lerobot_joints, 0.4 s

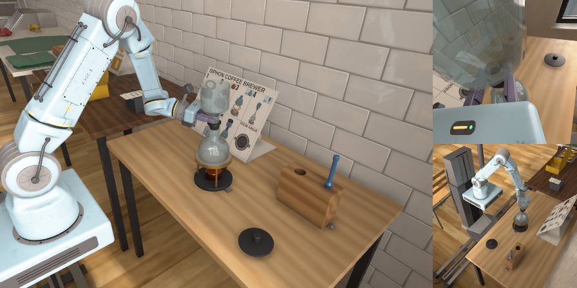R joints 1 34 18 126 -139 101 -55, 556 -70 245, 53 -83 -15, -84 -54 1, 30. Torso joints 492. Camera 36 -697 641, 56 65 -51, 76 -64 2
{"j1.pos": 0.9, "j2.pos": 34.3, "j3.pos": 17.5, "j4.pos": 126.1, "j5.pos": -139.0, "j6.pos": 101.4, "j7.pos": -55.0, "grip.pos": 42, "t1.pos": 491.9}

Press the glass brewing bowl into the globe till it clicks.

{"j1.pos": 0.3, "j2.pos": 36.7, "j3.pos": 16.7, "j4.pos": 126.3, "j5.pos": -140.2, "j6.pos": 102.4, "j7.pos": -53.0, "grip.pos": 0, "t1.pos": 491.9}
